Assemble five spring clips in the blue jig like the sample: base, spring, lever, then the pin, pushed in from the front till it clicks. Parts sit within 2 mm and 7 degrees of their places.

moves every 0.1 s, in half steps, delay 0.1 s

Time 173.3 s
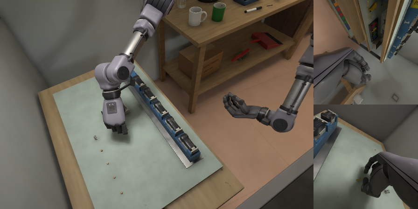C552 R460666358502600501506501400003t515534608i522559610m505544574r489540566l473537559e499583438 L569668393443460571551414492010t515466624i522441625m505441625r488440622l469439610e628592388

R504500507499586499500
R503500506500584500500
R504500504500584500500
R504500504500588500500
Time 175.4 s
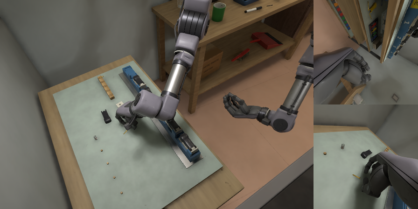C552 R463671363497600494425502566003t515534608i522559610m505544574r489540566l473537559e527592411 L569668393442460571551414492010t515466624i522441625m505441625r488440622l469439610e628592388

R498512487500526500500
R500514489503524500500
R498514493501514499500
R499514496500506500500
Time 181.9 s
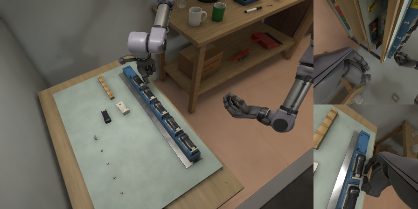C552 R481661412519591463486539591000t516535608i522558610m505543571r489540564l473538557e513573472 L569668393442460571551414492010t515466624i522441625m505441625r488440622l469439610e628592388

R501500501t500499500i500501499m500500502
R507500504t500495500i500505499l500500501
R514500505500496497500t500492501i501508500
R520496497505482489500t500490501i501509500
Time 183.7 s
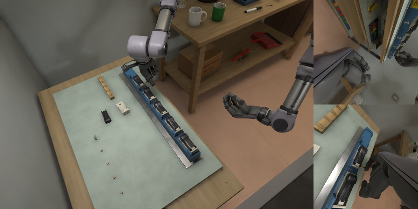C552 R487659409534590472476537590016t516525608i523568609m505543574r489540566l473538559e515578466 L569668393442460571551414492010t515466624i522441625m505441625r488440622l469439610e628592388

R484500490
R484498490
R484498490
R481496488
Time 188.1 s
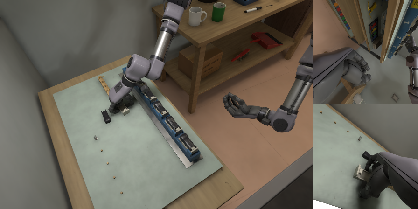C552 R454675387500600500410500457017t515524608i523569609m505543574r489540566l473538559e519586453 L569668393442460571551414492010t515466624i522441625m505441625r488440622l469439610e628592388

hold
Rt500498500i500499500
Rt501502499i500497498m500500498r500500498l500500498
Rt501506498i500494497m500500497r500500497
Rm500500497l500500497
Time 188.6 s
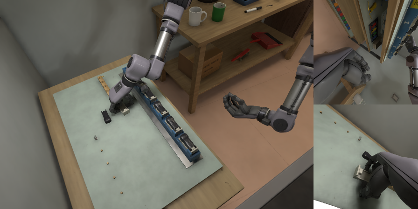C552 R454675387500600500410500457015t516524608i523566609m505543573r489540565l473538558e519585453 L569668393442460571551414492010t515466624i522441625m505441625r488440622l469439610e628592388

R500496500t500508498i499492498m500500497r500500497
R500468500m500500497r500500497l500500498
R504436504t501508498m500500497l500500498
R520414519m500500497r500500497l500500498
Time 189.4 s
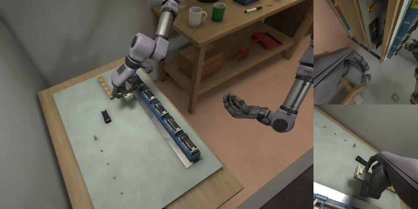C552 R462656395500600499410499457013t515526608i523565610m505543566r488541558l473538554e519575472 L569668393443460571551414492010t515466624i522441625m505441625r488440622l469439610e628592388

R553494549m500501498r500501499l500501498
R526498525499502499500
R509500508
R503500500500500500500
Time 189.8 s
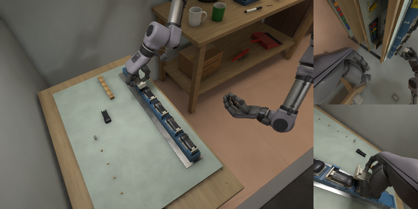C552 R473654406500600497408499460014t515526608i523565610m505544563r488542556l472539551e526568482 L569668393442460571551414492010t515466624i522441625m505441625r488440622l469439610e628592388

hold
hold
hold
B495492497
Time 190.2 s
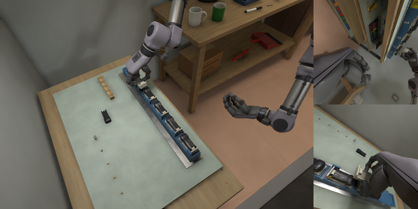C552 R474654406500600497409499460014t515526608i523565610m505544563r488542556l472539551e526568482 L569668393442460571551414492010t515466624i522441625m505441625r488440622l469439610e628592388

B486480491
B477468485
B471461482
R497500503 B471461482
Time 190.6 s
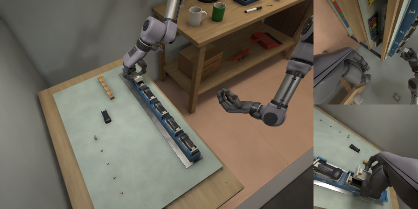C552 R467654419500600497407499462014t515526608i523565610m505544563r488542556l472539551e523568491 L562668403445460573550414491010t515466624i522441625m505441625r488440622l469439610e623592394

B477468485
B487481491
hold
hold
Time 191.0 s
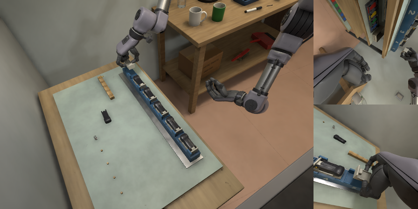C552 R459654436500600497406499466014t515526608i523565610m505544563r488542556l472539551e518568509 L554668417447460575550414489010t515466624i522441625m505441625r488440622l469439610e613592407

hold
hold
hold
hold
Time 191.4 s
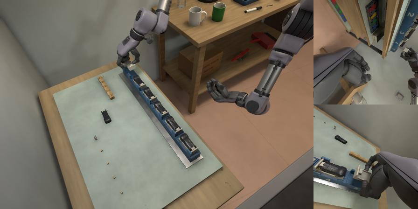C552 R460654435500600497406499466014t515526608i523565610m505544563r488542556l472539551e518568508 L555668416447460575550414489010t515466624i522441625m505441625r488440622l469439610e614592407

hold
hold
R500522500
R500542500501502501500
R501546499
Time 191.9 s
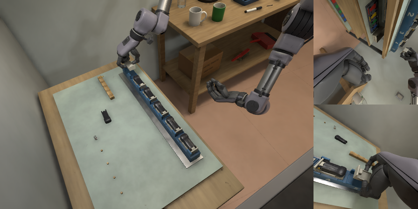C552 R460657435500600498406499466014t515526608i523565610m505544563r488542556l472539551e520571505 L555668416447460575550414489010t515466624i522441625m505441625r488440622l469439610e614592407

R500538500
R499528501
R499518499
R500508500
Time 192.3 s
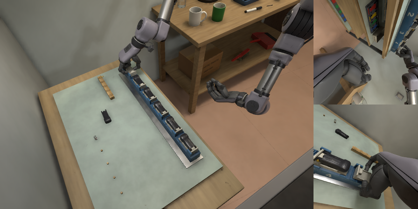C552 R460664435499600498406498466014t515526608i523565610m505544563r488542556l472539551e521573502 L555668416447460575550414489010t515466624i522441625m505441625r488440622l469439610e614592407

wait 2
R500500500
Rt501506499i499493497l500501500
Rt501502500i500498499
Rt500499500i500501500l500499500
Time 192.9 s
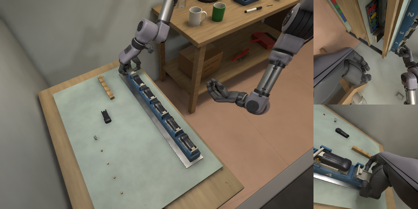C552 R460665435499600498406499466014t515525608i523565610m505544563r488542556l472540551e521574502 L555668416447460575550414489010t515466624i522441625m505441625r488440622l469439610e614592407

Rl500499500
Rt500499500i500501500
Rt500499500
Rt500496500i500503500
Rt500495501i500504500
Rt500497500m500500501r500500501l500500501
Rt500501500m500499505r500499505l500499504
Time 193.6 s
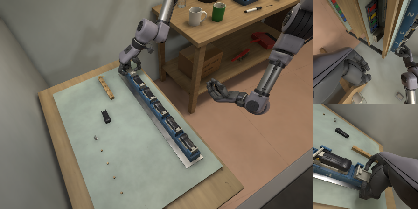C552 R460665435499600498406499466022t515520609i523570610m505544563r488542556l472539551e521574502 L555668416447460575550414489010t515466624i522441625m505441625r488440622l469439610e614592407

R499496499m500498507r500498506l500498505
R497468494m500499507r500498506l500498505
R494442483t501502500i500498500m500500507r500499506l500500505
R478450445t501505500i500494500
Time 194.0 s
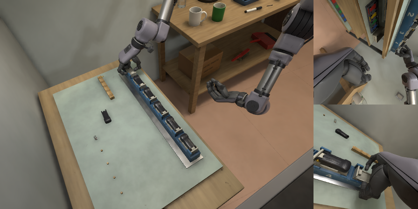C552 R460663434499600498406498466020t515522609i523571610m505543570r489540562l473537556e520573503 L555668416447460575550414489010t515466624i522441625m505441625r488440622l469439610e614592407

R462478404r500500502
R453494376501498499500t500503500i499494500l500500501
R451502375
R453506379t500501500
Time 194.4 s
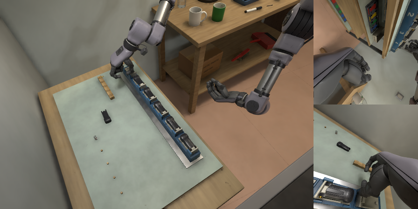C552 R453656417500600498406499466013t516526609i522565610m505543575r489540566l473538559e517581492 L555668416447460575550414489010t515466624i522441625m505441625r488440622l469439610e614592407

R453506376t500502500
R451504375501498501500t500503500
R451504378t500500499i500499499
R453504379500498500500t500502500i500500499
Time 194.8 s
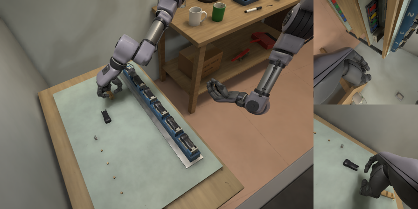C552 R443658390500600499406500465010t516528609i522563610m505543575r489540566l473538560e512591464 L555668416447460575550414489010t515466624i522441625m505441625r488440622l469439610e614592407

R454506378
R454510381500498500500i500501500
R456518388
R470536424
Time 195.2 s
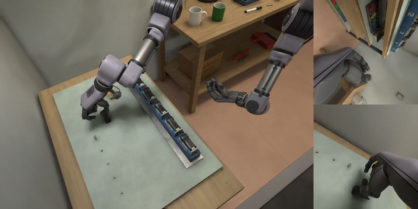C552 R433659364500600500407500464008t516530609i522563609m505543575r489540566l473538560e505590436 L555668416447460575550414489010t515466624i522441625m505441625r488440622l469439610e614592407

R487548465
R497538494
hold
hold
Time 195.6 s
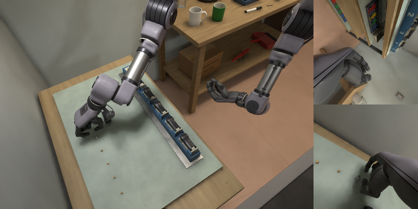C552 R429667353500600500407500463008t516530609i522563609m505543575r489540566l473538560e500585419 L555668416447460575550414489010t515466624i522441625m505441625r488440622l469439610e614592407

hold
hold
hold
hold
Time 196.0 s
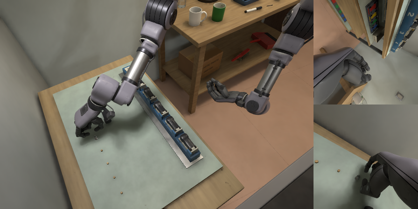C552 R429667353500600499407500463008t516530609i522563609m505543575r489540566l473538560e500585419 L555668416447460575550414489010t515466624i522441625m505441625r488440622l469439610e614592407

R501500501
hold
hold
hold
R506512491
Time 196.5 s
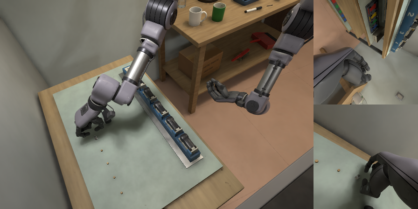C552 R429667354500600499407500463008t516530609i522563609m505543575r489540566l473538560e500585420 L555668416447460575550414489010t515466624i522441625m505441625r488440622l469439610e614592407

R510522484
R510528484501500501500
R504526493
R501518499
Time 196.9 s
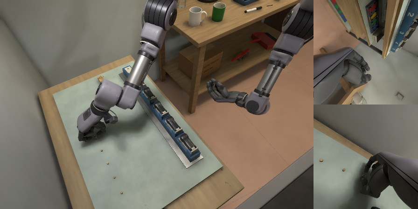C552 R431672351499600500407500463008t516530609i522563609m505543575r489540566l473538560e499582413 L555668416447460575550414489010t515466624i522441625m505441625r488440622l469439610e614592407

hold
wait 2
Rt500501499i500499500
Rt500505499i500495500
Rt500504500
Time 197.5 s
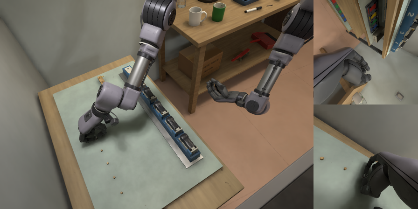C552 R431673351499600500407500463007t516531608i522563609m505543575r489540566l473538560e498582412 L555668416447460575550414489010t515466624i522441625m505441625r488440622l469439610e614592407

Rt500504500i500495500
Ri500495500
Rt500502500i500495500
Rt500499499i500499499
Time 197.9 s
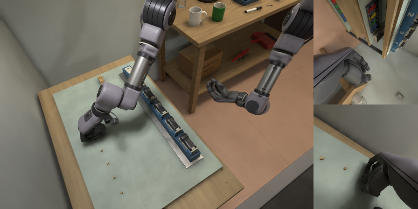C552 R431673351499600500407499463000t516534609i522556610m505543575r489540566l473538560e498582412 L555668416447460575550414489010t515466624i522441625m505441625r488440622l469439610e614592407

Rt500502498i500498497m500500498r500500498l500500499
Rt501505497i500496496m500500497r500500497l500500497
Rm500500497r500500497
R500494500t501506498i500494498m500500497r500500497
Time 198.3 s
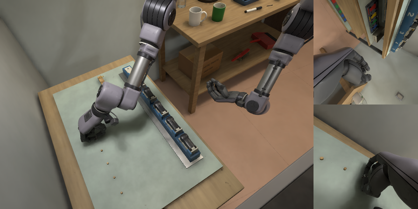C552 R431673351499600500407499463000t516535607i522556608m505543572r489540564l473538558e498582412 L555668416447460575550414489010t515466624i522441625m505441625r488440622l469439610e614592407

R500468500m500500497r500500497l500500498
R500440503m500500497r500500497l500500498
R506422523t501506498i499494497m500500497r500500497l500500498
R512416545m500500497r500501497l500500498
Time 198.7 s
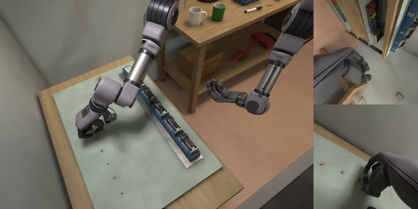C552 R431664352499600500407499463000t515535608i522556609m505543569r489540560l473538555e501585418 L555668416447460575550414489010t515466624i522441625m505441625r488440622l469439610e614592407

R522440577
R531476603m500500497r500501498l500501498
R536498621
R535502625
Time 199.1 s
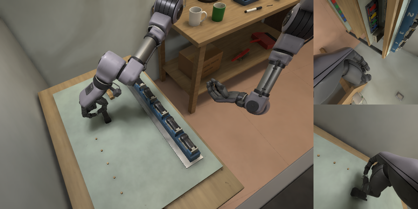C552 R437654372499600500407499463000t515535608i522556609m505543565r488541557l473538553e508592446 L555668416447460575550414489010t515466624i522441625m505441625r488440622l469439610e614592407

R536504627m500501498r500501499l500501499
R535504622
R536504624501498499500
R535504625m500501499r500501499l500501499
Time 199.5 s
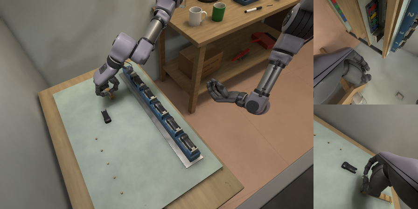C552 R443655396499600500407499463000t515535608i522556609m505544563r488542556l472539552e511590468 L555668416447460575550414489010t515466624i522441625m505441625r488440622l469439610e614592407

R535504625
R535504622
R536504621
R533504618
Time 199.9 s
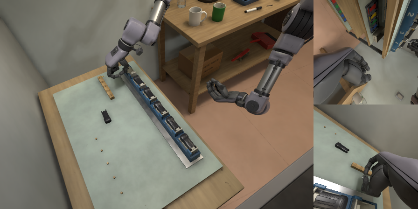C552 R451655422500600500407500463000t515535608i522556609m505545562r488543555l472540551e513579494 L555668416447460575550414489010t515466624i522441625m505441625r488440622l469439610e614592407

R527508596
R519516569
R512514534
R504506513
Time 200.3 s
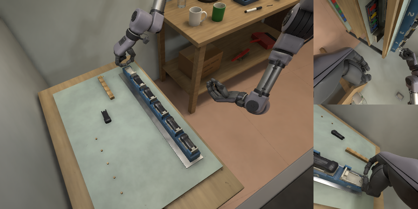C552 R456658441500600500407500463000t515535608i522556609m505545562r488543555l472540551e513565510 L555668416447460575550414489010t515466624i522441625m505441625r488440622l469439610e614592407

hold
hold
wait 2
R499500499
hold
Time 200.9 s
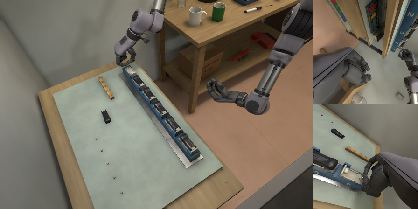C552 R456658441500600500407500463000t515535608i522556609m505545562r488543555l472540551e513565510 L555668416447460575550414489010t515466624i522441625m505441625r488440622l469439610e614592407

R499500499
hold
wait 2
R500512500
R501522499499502501500
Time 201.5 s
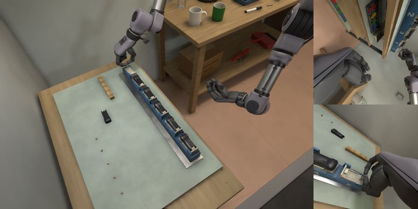C552 R456658441500600500407500463000t515535608i522556609m505545562r488543555l472540551e513565510 L555668416447460575550414489010t515466624i522441625m505441625r488440622l469439610e614592407

R503522500
R503516500
R500508500
hold
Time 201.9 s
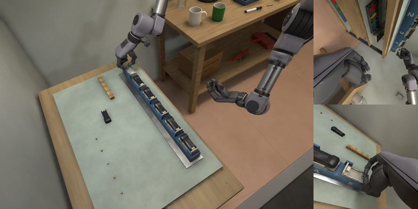C552 R456662441499600500407499463000t515535608i522556609m505545562r488543555l472540551e515568507 L555668416447460575550414489010t515466624i522441625m505441625r488440622l469439610e614592407

hold
hold
hold
Rt502505498i499493496
R501502501
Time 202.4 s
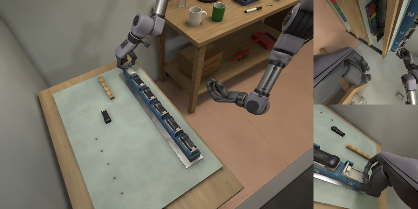C552 R456662441499600500407499463000t515535608i522556609m505545562r488543555l472540551e515568507 L555668416447460575550414489010t515466624i522441625m505441625r488440622l469439610e614592407

hold
hold
hold
Rt501504499i499495497
Rt501501499i500498499
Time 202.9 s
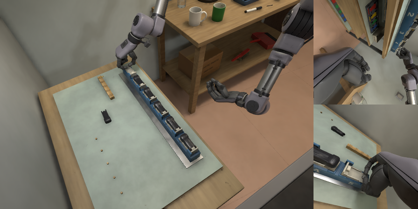C552 R456662441499600500407499463000t516535608i522556609m505545562r488543555l472540551e515568507 L555668416447460575550414489010t515466624i522441625m505441625r488440622l469439610e614592407

Rt500499500i500501500
hold
R500500500t500499500i500501500
Rt500499500i500501500
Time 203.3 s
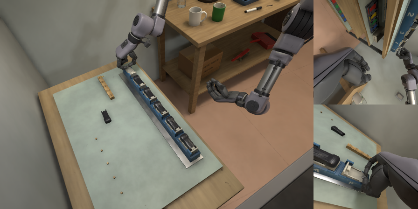C552 R456662441499600500407499463002t515533608i522557609m505545562r488543555l472540551e515568507 L555668416447460575550414489010t515466624i522441625m505441625r488440622l469439610e614592407

Rt500497500i500503500
Rt500496500i500504500
Rt500498500i500504500m500499502r500499502l500499502
Rm500499507r500498506l500499504
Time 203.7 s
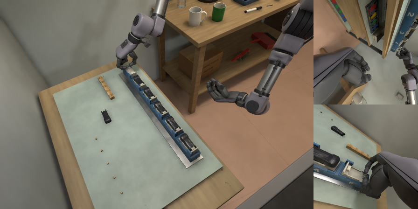C552 R456662441499600500407499463007t515530608i522560609m505545562r488543555l472540551e515568507 L555668416447460575550414489010t515466624i522441625m505441625r488440622l469439610e614592407

R499496499m500499508r500498508l501498505
R496476490m500499507r500498506l500498505
R491458475t500499500i500502500m500500505r500499505l500499504
R479466441500502500500t500495501i500505501l500500503
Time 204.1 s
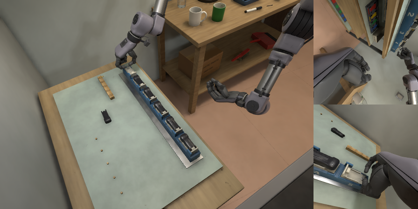C552 R455658439499600500407499463007t515530608i522562609m505543572r489540564l473538558e513567508 L555668416447460575550414489010t515466624i522441625m505441625r488440622l469439610e614592407

R467488407500504500500t500493501i501507500m500500502l500500502
R463502386
R461506387500502500500t500497500m500500501
R460506392501504499500
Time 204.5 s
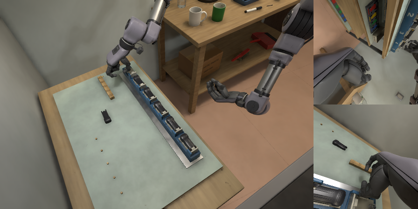C552 R449657420499600500406499465017t515524609i523569609m505543574r489540566l473538559e513577496 L555668416447460575550414489010t515466624i522441625m505441625r488440622l469439610e614592407

R459506388
R460506386500504500500
R463508392
R464518396
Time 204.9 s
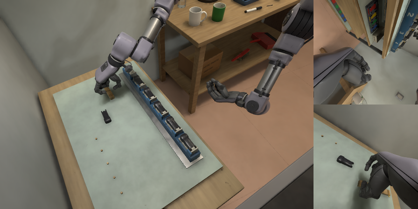C552 R441658396500600500405500468018t515524608i523569609m505544574r489540566l473538559e510589472 L555668416447460575550414489010t515466624i522441625m505441625r488440622l469439610e614592407

R469532409500502500500
R481544439
R493546476
R500532500
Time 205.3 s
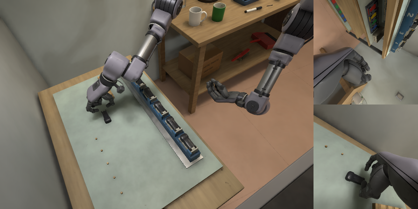C552 R435665379501600500405501469018t515524608i523569609m505544574r489540566l473538559e507592449 L555668416447460575550414489010t515466624i522441625m505441625r488440622l469439610e614592407

R500512503
R500502500
hold
R500502500
